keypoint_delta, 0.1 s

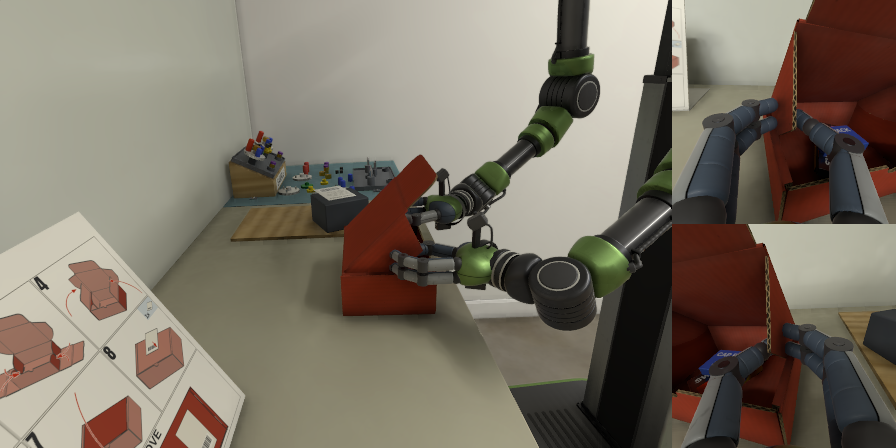R 98 298 826, -98 0 -19, -19 0 98, 0, tips 0 -9 143, 12 5 145, -12 6 145. L 89 298 619, -96 0 29, 29 0 96, 13, tips 0 16 145, 12 -15 146, -12 -14 146. Base. Camera 399, -2 35 94, 100 6 0

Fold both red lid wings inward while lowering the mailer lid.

R500500500500501498500501498t500524486i500478488m500483491 L502501499501499505498499496t500501501i500499500m500499501 B500500500
